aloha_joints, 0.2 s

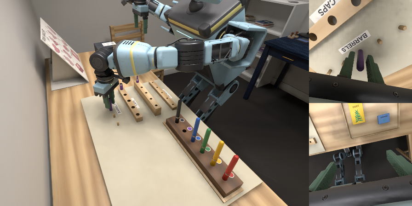R joints 150 52 -81 129 -56 102 -98, 340 -207 244, 0 0 -100, 0 -100 0, 110. L joints 130 16 -107 60 -75 81 -7, 648 135 51, 1 -1 -100, 74 67 0, 26. Torso joints 347. Base. Camera 759 741 534, -38 -68 -63, -88 47 2
[2.265, 0.283, -1.872, 1.051, -1.313, 1.410, -0.114, 0.24, 2.614, 0.913, -1.419, 2.247, -0.980, 1.785, -1.718, 1.00, 0.347, 0.000, 0.000, 0.000]

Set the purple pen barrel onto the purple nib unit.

[2.258, 0.284, -1.873, 1.052, -1.316, 1.403, -0.114, 0.24, 2.615, 0.913, -1.419, 2.247, -0.979, 1.785, -1.718, 1.00, 0.347, 0.000, 0.000, 0.000]
